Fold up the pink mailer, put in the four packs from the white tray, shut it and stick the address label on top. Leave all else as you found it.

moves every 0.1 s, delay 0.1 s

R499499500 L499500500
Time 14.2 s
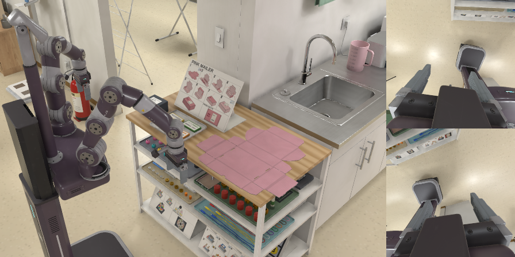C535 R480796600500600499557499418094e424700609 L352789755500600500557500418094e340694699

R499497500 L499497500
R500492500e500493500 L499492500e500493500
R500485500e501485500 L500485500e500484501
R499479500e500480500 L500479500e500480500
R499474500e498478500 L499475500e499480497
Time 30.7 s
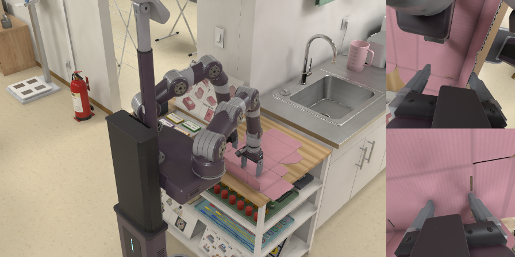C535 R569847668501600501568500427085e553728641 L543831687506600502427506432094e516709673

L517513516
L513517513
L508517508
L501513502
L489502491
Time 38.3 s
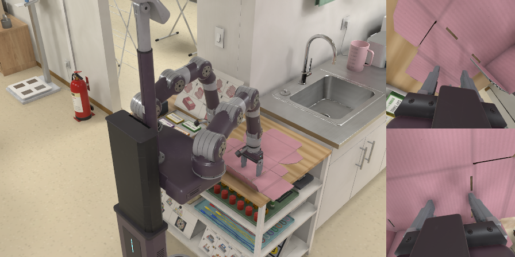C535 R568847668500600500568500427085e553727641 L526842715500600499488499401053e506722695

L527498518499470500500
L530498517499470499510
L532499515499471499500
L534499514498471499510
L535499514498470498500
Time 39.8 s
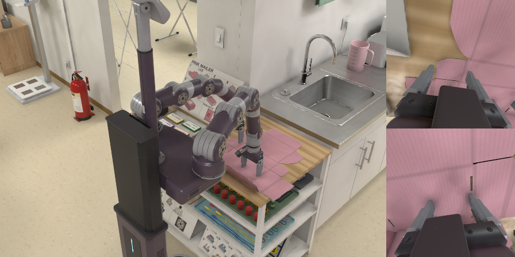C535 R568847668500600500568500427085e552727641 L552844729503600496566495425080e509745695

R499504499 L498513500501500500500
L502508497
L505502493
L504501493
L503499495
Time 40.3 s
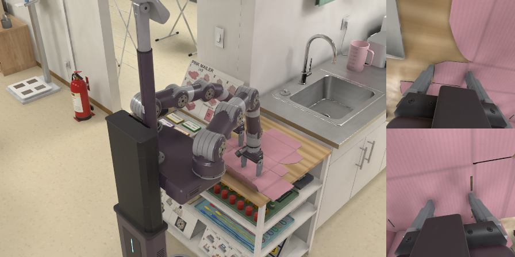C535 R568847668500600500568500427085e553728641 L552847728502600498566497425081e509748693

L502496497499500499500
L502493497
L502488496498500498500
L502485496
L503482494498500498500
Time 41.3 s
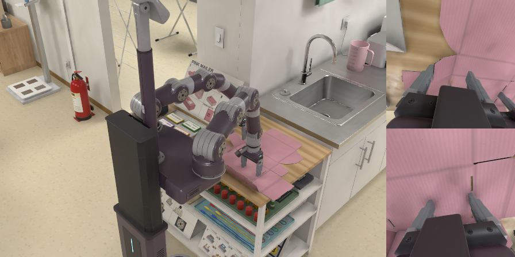C535 R568847668501600500568500427084e553728641 L557832723506600494566491425081e511733692

L518491477
L517497477498500499482
L516504479
L513511481498500499481
L510517485496500496500
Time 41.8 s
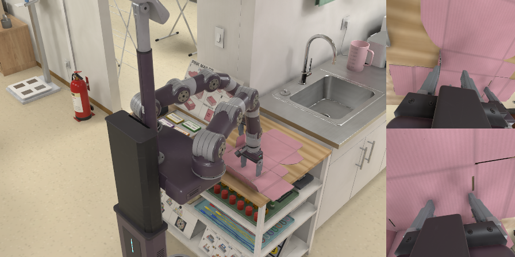C535 R568847668500600500568500427085e552728641 L566829713506600493566491426035e516733685

L507519489493501494495
L504526493493501495500
L505525494496500496500
L503522495
L501519496
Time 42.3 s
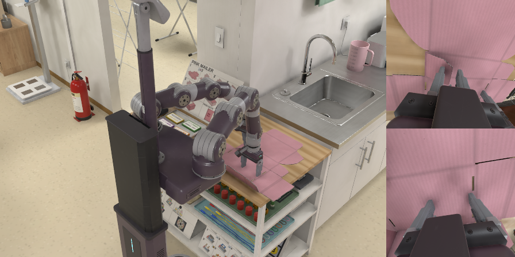C535 R568847668500600500568500427085e552727641 L570842709513598485565480427030e515745686

L500515498500500499500
L499511499
L499508500
L499505500500500500503
L497491503
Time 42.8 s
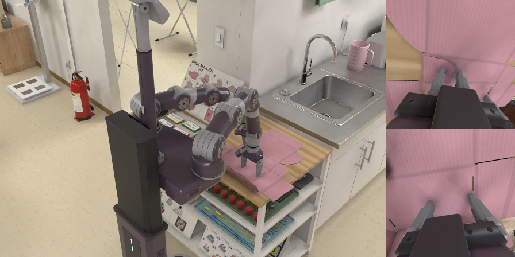C535 R568847668500600500568500427085e552728641 L570844708514598485565480427031e515749686

L494476507501500501512
L490468511503500502500
L486472514504500504507
L484482517504500504500
L484491518504500504500
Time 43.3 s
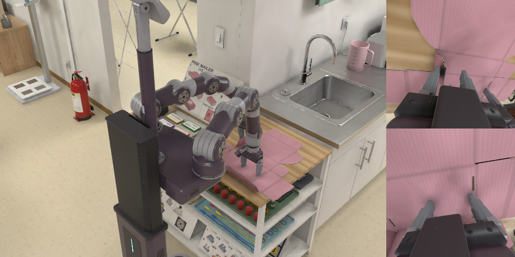C535 R568847668500600500568500427085e552728641 L564833715510599490566486426050e514734688

L489496512
L496499504501500501500
hold
hold
L500499499
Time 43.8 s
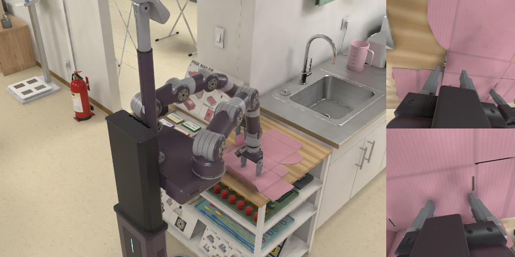C535 R568847668500600500568500427085e552728641 L561832718507599493566490426050e513733689

hold
hold
L499498499
hold
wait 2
R500492499 L486496489504500503509
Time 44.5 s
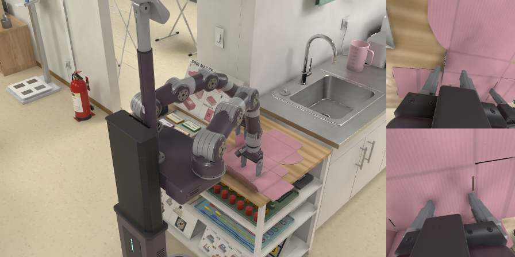C535 R568847668500600500568500427085e552728641 L561831718507599493566490426050e513732689

R500480497500498500500 L474493477507500506526
R500472488500487500500 L476496467506500505500
R500472479500476500497 L484504461503500503516
R500474476500470500500 L490512460
R500476475499470500500 L494517463
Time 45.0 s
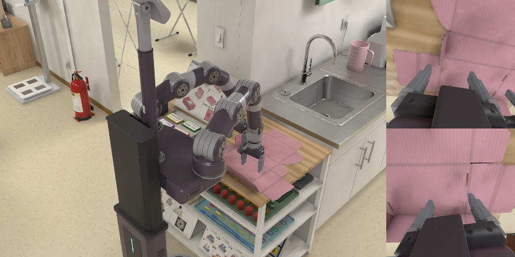C535 R568834661501600501587500452082e553713636 L551833701501600501567500425092e516720680

R497478473499470500500 L495525468
R493482469499469501503 L496531475
R486489464499469501500 L497525487
R480495460499469500504 L498516495
R477498459500469500500 L499509499
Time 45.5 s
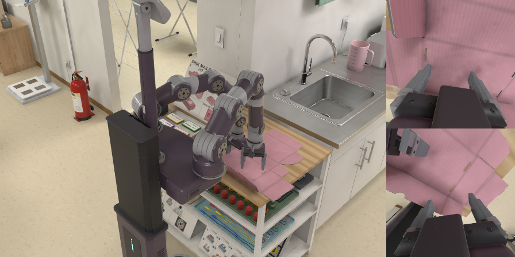C535 R563827643500600500600500508089e553702629 L550846690500600500566500425092e520728675

R476498459500470500503 L499505500
R477498459500470500500e503495493 L499502500e499503501
R478500460499471500500
R482512466499476500500
R485525474499481500500
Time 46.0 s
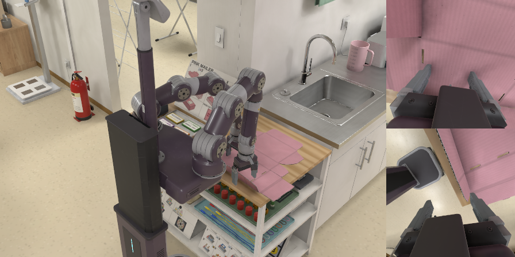C535 R553827623500600501583499556092e556702625 L550847690500600500566500425092e520730675

R491536485499489500500
R497540495
R499526499
R499507500
hold
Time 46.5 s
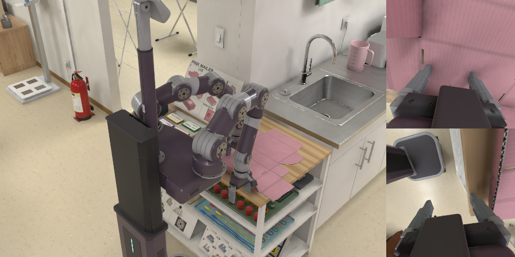C535 R550844618500600500575500567092e559719629 L550847690500600500566500425092e520729675

hold
hold
hold
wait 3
R509499502 L499502500
R520500504500501501500 L499503500
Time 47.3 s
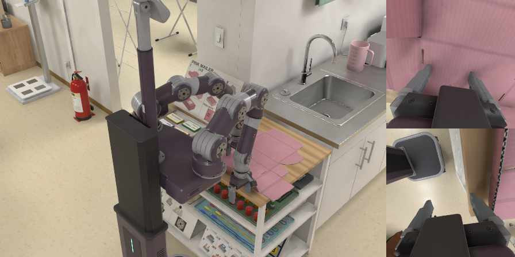C535 R552844618500600500575500567092e560718628 L550847690500600500566500425092e520730675

R525500508
R526500515
R522500525
R517500533
R506499538
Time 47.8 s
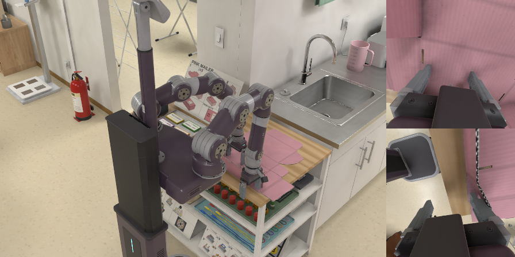C535 R564844628499600499575501566091e563717627 L550847690500600500566500425092e519730675

R496498541
R488498535
R485498530501500499468
R484498523
R485499517500500500460
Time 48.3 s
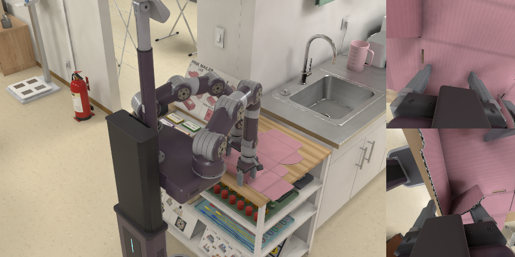C535 R558843646500600500575500566060e552717637 L550847690500600500566500425092e520730675

R491500510500500500460
R497500504501500500463
Re504499508
R498499498500499500540 L500503500
R498499498499499500540
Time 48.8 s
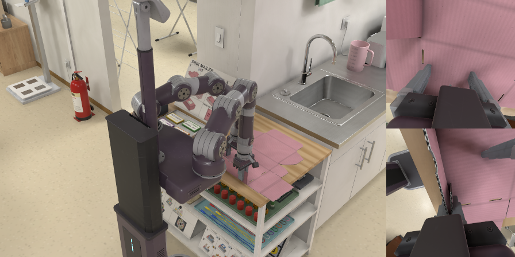C535 R556843649500600501576499565040e550717638 L550847690500600500566500425092e520730675

R499499499499499500535
Re506499508
R500500500500500500500
hold
R501500498500500500520
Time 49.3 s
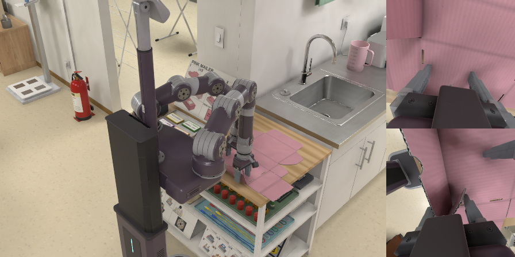C535 R556843649500600500575500566075e550717638 L550847690500600500566500425092e520730675

R507500492
R513499485500500500505
R518499478
R522499474500502501486
R531498479500510500500
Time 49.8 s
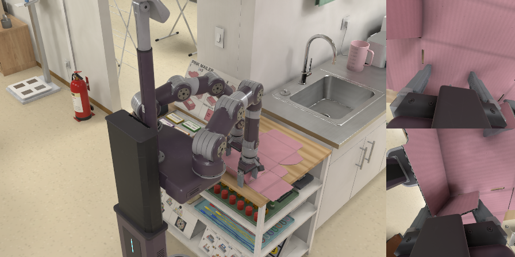C535 R564843640500600500576500565083e558717633 L550847690500600500566500425092e520730675

R539496486500520500480
R537497497500527500500
R531498508500529500494
R528498514500530500500
R526498516500530500496
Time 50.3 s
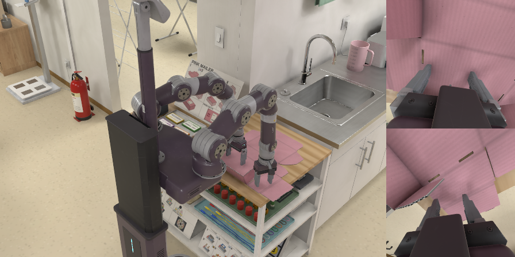C535 R584842641499600500599501516053e568718625 L550847690500600500566500425092e520730675

R524498517500530500500
R523498520500530500508
R523499524500530500500
R521499527500529501510
R520499530501529501500
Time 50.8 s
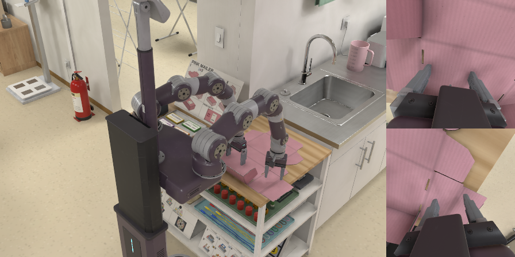C535 R596841654498600501592502460070e570725627 L550847690500600500566500425092e520730675

R520499531502530501510
R520499532502530502500
R518499530501528502500
R511499517501517501500
hold
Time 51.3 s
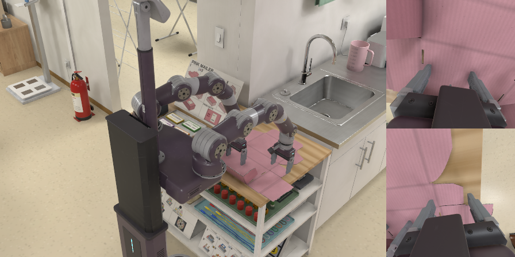C535 R605841667496600504565506424080e570738629 L550847690500600500566500425092e520730675

R500500500
hold
R499501500
R500506500500500499500
R500512499
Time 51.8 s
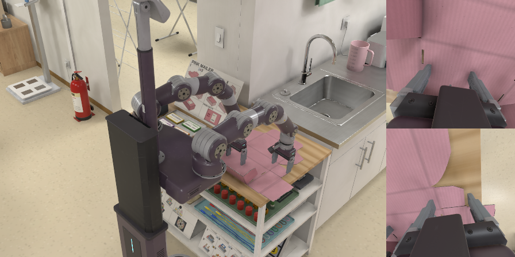C535 R605842667496600504565505424080e570739629 L550847690500600500566500425092e520730675

R501515499500500499500
R500515499
R497508502500500499500
R494504506
R493502506
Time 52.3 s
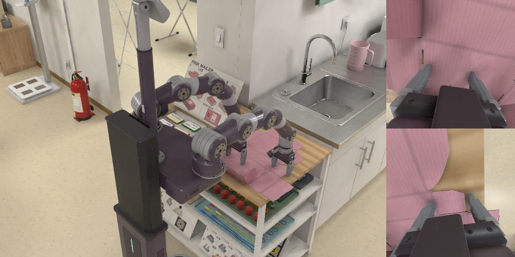C535 R605847667499600503565503424080e569744629 L550847690500600500566500425092e520730675

R495500505
R497497502
R497494502
R497489502502500502500
R496485503502500502500
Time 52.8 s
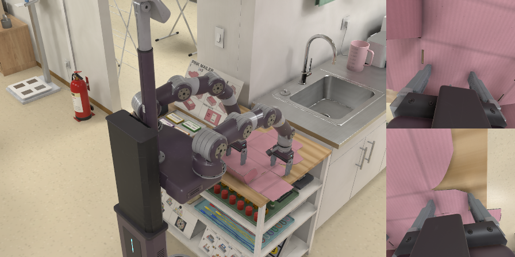C535 R604845669497600504565505424081e569741630 L551847690500600500566500425092e520730675

R495482504502500502500
R493480506502500502500
R490480509503500502500
R487481513502500502500
R484483516501500502500
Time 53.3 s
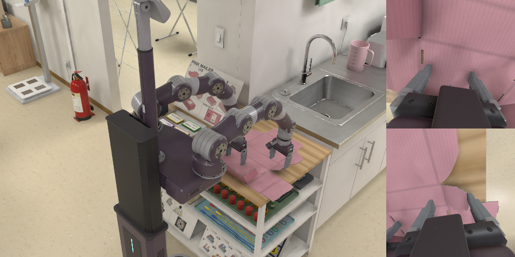C535 R601834672496600507565508425081e568731631 L551847690500600500566500425092e520730675

R482487519501500502491
R480492521
R479498521501500502482
R480505519
R483512516502500502480
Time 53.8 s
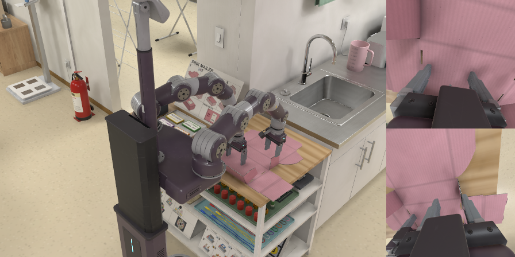C535 R592829683495600507565508424040e562729636 L551847690500600500566500425092e520730675

R487518512505500504500
R490520509507500506495
R494527504506500506500
R496524506505500503500
R495522504
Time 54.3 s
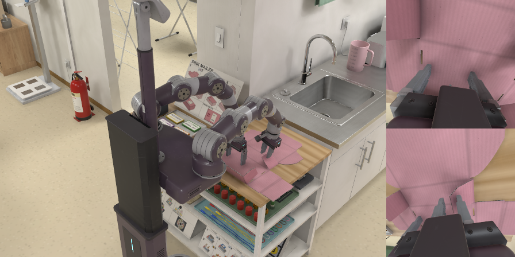C535 R588841687488598515564519425029e562740636 L551847690500600500566500425092e519730675

R496519503
R498514501501500501500
R500510499
R500509499
R500507498500500500503
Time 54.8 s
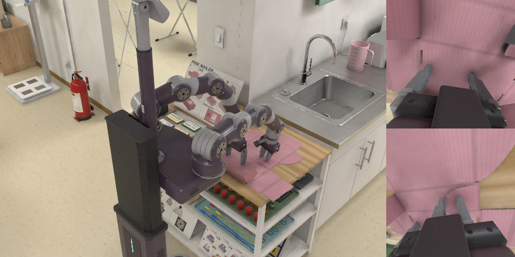C535 R587844688487598516564520426029e561746636 L551847690501600501566500425092e520730675

R502493496
R505477492499500499513
R510469489498500497500
R512472484496499496507
R514482481495500496500
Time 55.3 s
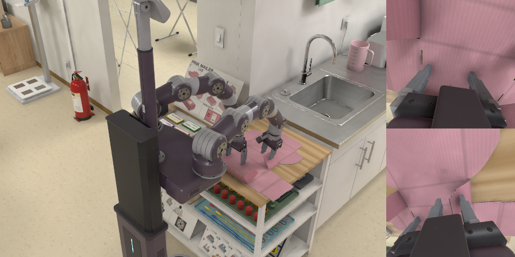C535 R591834683491599513565516425050e563733635 L551847690500600500566500425092e520730675

R515491481495500497500
R510496488
R503498496499500499500
R500498499
hold
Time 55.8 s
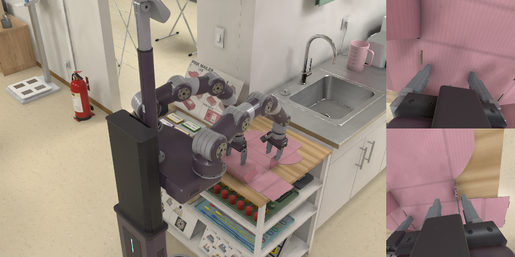C535 R596832678494599508565510425050e565730633 L551847690500600500566500425092e520730675

hold
hold
R515500503499500494495 L499494500
R530502506499500488490 L500487498500502499500
R533508512502501488500 L505488492500512495500
R528513516505501491500 L508494485500523491500
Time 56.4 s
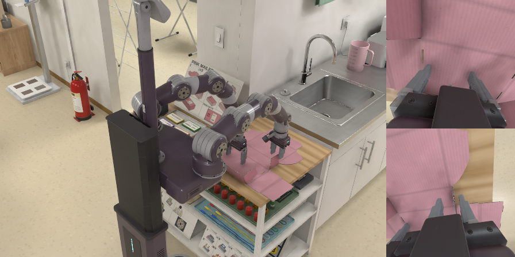C535 R606834681506599509565503424040e565737633 L552844689503600500560498420092e519726674

R516509511504500494500 L511497483500528490500
R505503503501499497460 L511498482499529490500
R498503499 L510498482499529489500
R496505498 L511498483499529489500
R496504497500501500500 L511498483499529489500
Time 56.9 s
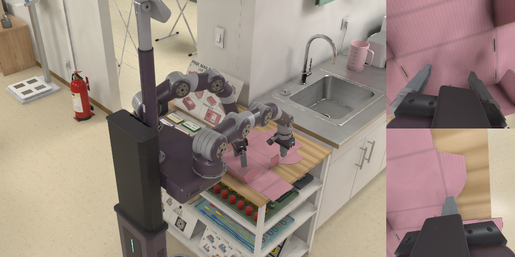C535 R610837684511599511566502425000e565744633 L557843680520598494514491401092e517725671

R496501497499501501500 L511498482498529489500
R497499498 L511498482498529489500
L512498482498530489500
L512498482498529489500
L511498482498529489500
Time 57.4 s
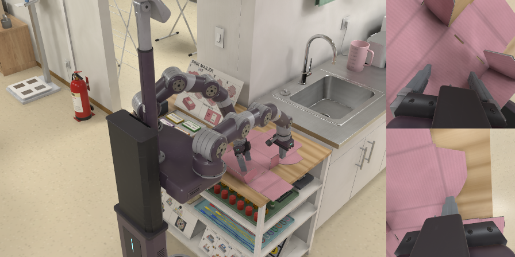C535 R609838684510599510565501424000e565744633 L564843671531592477458492410092e512732669

L511498481499529489500
L510499483499526490500
L506503490499516493500
L501508496499506497500
R498499499 L499508499
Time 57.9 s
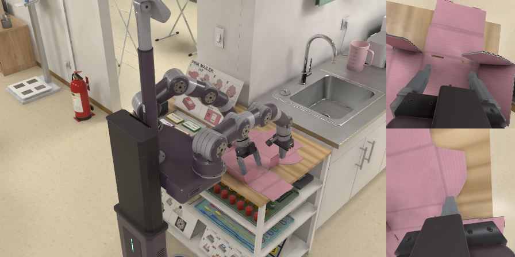C535 R609838683510599510565502424000e565744633 L570844663532587463424501435092e512739668

L499505500
L499502500
hold
hold
hold
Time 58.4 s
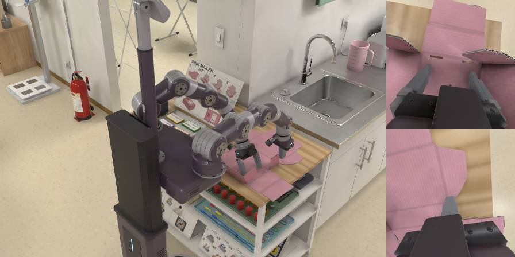C535 R609838683510599510565501424000e565744633 L570845664533587462424500435092e512741669

hold
R499499499
hold
R499499499
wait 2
R496498498500499500500 L499503500
R493497496
R492496495
R493495495
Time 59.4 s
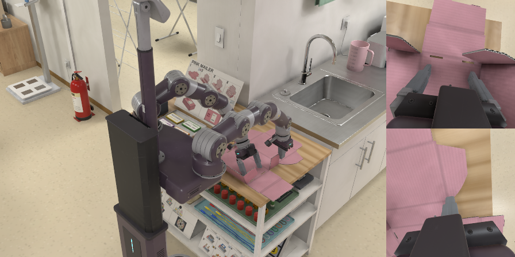C535 R607837682510599511566502425000e565739634 L570845664533587462424500435092e512741669

R493494494501500500500
R491492493
R489490491501500500500
R488490489501500500500
R485489487501500499500
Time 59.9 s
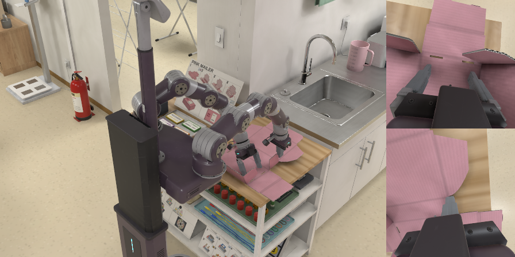C535 R604832680512598515566503425000e564727633 L570845664533586462424500435092e512741669

R481489484501500499500
R478491481501500500500
R476494479
R474498478
R473502478497499503500
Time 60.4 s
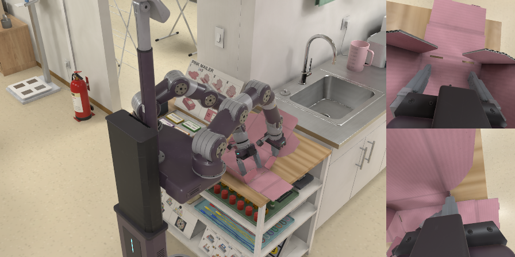C535 R595826672515597519566504425000e560713630 L570845664533586462424500435092e512741669

R475506479495499504500
R477508481494500505500
R479510483495500505500
R483511485496500504500
R489507491497500502500
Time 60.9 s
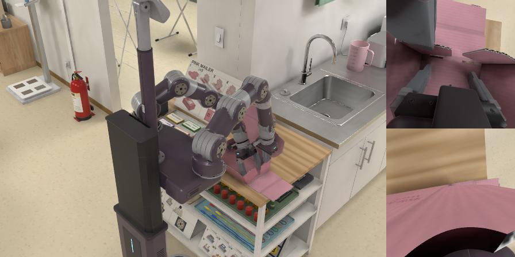C535 R584829662509599512566503425000e559711631 L570845664533587462424500435092e512741669

R495503496
hold
hold
R499502499 L497497501
L494489505501500501463
